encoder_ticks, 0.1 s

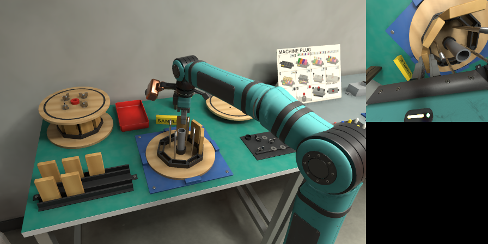R joints 6 2 97 0 81 -53, 673 -61 120, 0 0 -100, -73 68 0, 13. Camera 38 474 728, 61 -51 -60, -61 -79 5
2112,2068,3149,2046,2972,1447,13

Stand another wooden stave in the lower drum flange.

2112,2068,3156,2046,2965,1447,0
